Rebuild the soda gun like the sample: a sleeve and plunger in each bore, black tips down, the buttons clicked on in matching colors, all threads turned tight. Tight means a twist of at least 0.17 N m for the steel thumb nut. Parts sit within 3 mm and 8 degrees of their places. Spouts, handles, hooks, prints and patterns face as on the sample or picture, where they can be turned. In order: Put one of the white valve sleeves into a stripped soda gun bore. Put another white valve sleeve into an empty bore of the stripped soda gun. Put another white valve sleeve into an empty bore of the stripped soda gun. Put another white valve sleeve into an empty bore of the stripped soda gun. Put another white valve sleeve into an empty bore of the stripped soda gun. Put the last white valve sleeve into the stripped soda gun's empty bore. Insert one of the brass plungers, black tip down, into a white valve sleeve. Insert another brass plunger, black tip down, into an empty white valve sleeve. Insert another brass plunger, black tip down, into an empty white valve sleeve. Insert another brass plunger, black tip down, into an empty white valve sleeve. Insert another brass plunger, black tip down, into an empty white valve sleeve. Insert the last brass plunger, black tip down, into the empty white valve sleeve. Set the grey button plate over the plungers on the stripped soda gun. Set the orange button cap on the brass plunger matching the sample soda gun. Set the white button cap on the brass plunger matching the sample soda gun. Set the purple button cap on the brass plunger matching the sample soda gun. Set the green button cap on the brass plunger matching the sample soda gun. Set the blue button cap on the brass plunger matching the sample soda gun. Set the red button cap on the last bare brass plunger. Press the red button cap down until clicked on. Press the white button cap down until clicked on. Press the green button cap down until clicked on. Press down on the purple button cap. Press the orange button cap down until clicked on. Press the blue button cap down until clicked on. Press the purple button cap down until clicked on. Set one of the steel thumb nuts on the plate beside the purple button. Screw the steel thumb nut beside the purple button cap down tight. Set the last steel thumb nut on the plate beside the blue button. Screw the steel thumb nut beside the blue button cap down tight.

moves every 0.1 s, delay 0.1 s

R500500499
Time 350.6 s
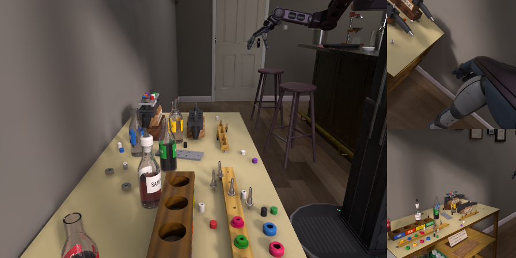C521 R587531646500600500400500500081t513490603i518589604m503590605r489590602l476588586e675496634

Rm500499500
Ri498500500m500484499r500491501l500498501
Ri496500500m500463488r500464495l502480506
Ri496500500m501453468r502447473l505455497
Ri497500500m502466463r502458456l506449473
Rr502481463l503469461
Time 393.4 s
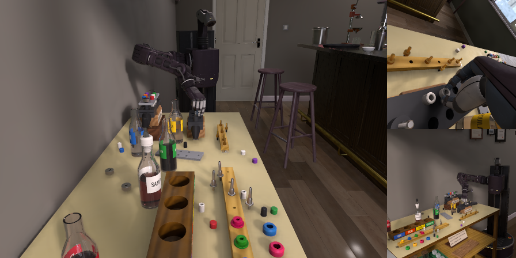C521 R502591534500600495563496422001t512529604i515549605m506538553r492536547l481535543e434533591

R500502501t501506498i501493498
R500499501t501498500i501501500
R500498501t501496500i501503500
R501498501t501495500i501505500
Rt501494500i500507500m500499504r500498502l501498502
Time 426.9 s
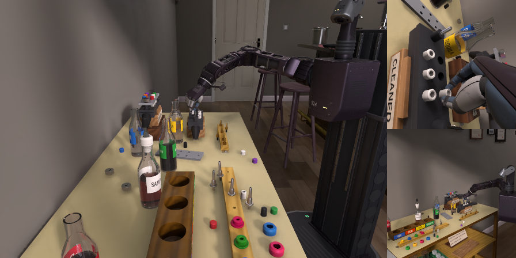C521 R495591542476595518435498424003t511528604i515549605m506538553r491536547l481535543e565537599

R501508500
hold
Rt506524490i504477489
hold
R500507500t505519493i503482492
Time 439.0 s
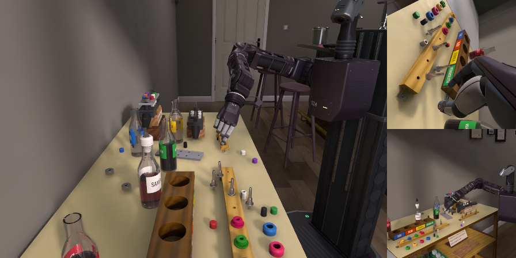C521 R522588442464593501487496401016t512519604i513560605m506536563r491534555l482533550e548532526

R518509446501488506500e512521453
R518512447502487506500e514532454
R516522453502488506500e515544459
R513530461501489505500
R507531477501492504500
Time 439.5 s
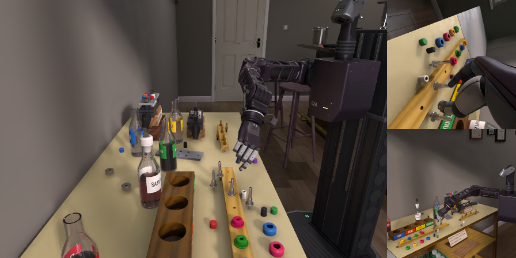C521 R531596414455589495509499400016t512519604i513560605m506536563r491534555l482533550e556549503

R503526491500495503500e506533491
R500515500e500525500
R499506502
hold
hold
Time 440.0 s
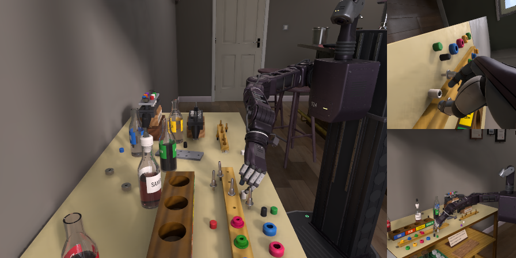C521 R532606410453588492516500401016t512519604i513560605m506536563r491534555l482533550e558558501

hold
hold
hold
R501500501
hold
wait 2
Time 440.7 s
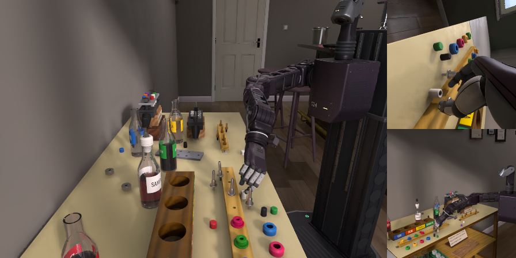C521 R532606411453588492516500401016t512519604i513560605m506536563r491534555l482533550e557558502

R500505501
R501510501
R501510500e502512499
R501506500t500505500i500496500e502512499
R501503500
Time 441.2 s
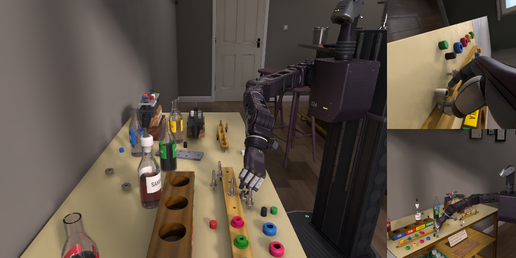C521 R532609411453588492516500401015t513520604i513559605m506536563r491534555l482533550e558562502

R501502500i500496500
R501501500t500504500i500496500
Ri500496500
Rt500503500i500496500
Rt500504500i500495500
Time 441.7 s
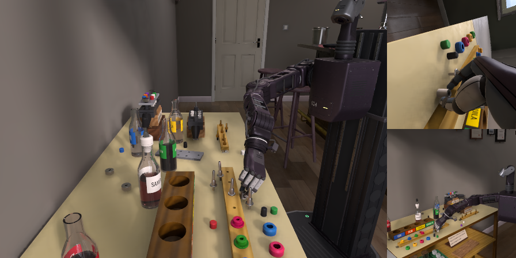C521 R532610411453588492516500401005t513526604i513553605m506536563r491534555l482533550e558563502

Rt500504500i501495500
Rt500501499i500498499
Rt501506498i501494498m500500498r500500499l500500499
Rt501511496i502489496m500500497r500500497l501500498
Rt501512496i502489496
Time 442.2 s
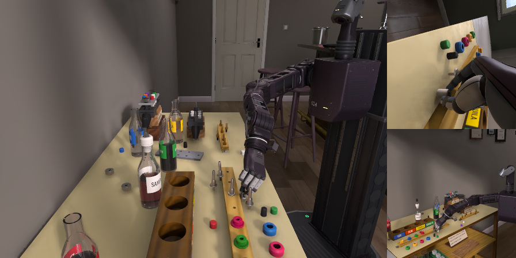C521 R532610411453588492516500401003t513528604i513550605m506536561r491534554l482533549e558563502

Rt501512496i502489496m500500497l501500498
Rm500500497r500500498l501500498
Rr500500498
Rm500500497r500500498l500500498
hold
R501498500m500500497r500500498l500500498
R501494500
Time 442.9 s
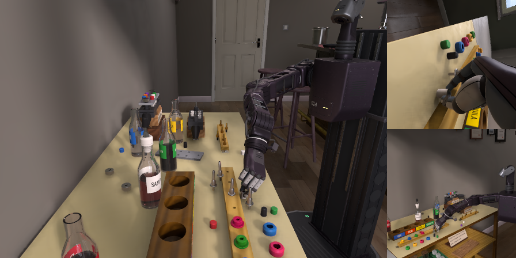C521 R532610411453588492516500401003t513528604i514550605m506536556r492533551l482533546e558562502

R501487500
R501479501t502512496m500501499r500501498l500501499
R500472503500501500500
R496466514501502500500
R492461525500503500500
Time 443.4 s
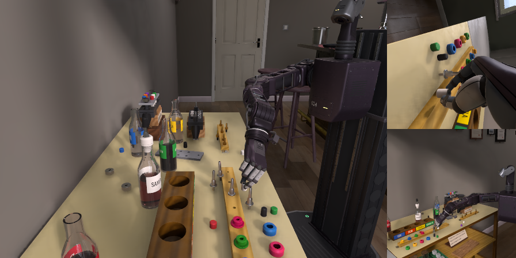C521 R532600412453588493515500401003t513528604i514550605m506537553r492534548l482534544e555556505

R489468537500504500500
R487477545500504500500
R485484549500504500500
R485487550500504500500e485487548
R485488551501504500500
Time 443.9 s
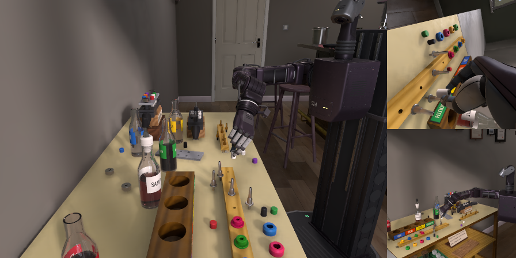C521 R525586433452588496508500400003t513528604i514550605m506537553r492534548l482534544e545549527

R485488550501504500500
R485489550501504499500
R484488550500504499500
R485488549500504500500
R485488550501504500500
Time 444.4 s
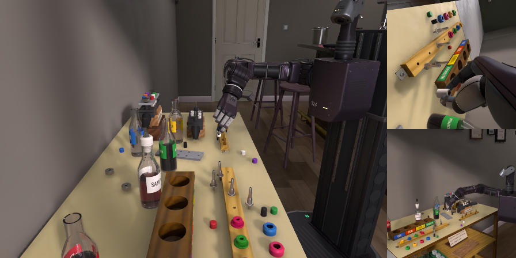C521 R516580460452588499501500400003t513528604i514550605m506537553r492534548l482534544e543546552

R485488550501504500500e507492544
R485488549500504500500
R485488549500504500500
R485488549501504500500
R485488549501504500500
